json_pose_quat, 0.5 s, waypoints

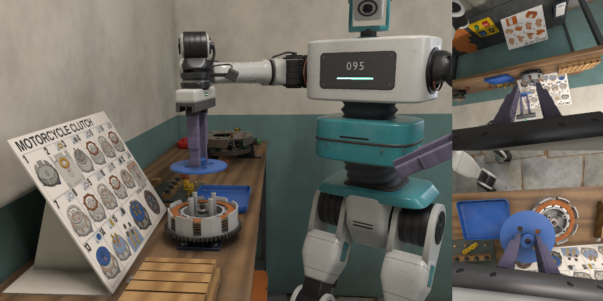R 528 -209 978, -1 0 -100, 93 37 -1, 33. L 415 215 997, 33 -80 -50, 92 38 0, 40. Base. Camera 1229 463 1196, -75 -63 -20, -64 77 -2
{"right": {"position": [0.528, -0.209, 0.978], "rotation": [0.002, -0.560, -0.828, 0.004], "gripper": 0.033}, "left": {"position": [0.415, 0.215, 0.997], "rotation": [0.416, 0.481, 0.719, -0.279], "gripper": 0.040}, "base": [0.000, 0.000, 0.000]}

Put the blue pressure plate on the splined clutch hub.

{"right": {"position": [0.584, -0.145, 0.957], "rotation": [0.002, -0.475, -0.880, 0.002], "gripper": 0.000}, "left": {"position": [0.415, 0.216, 0.997]}}
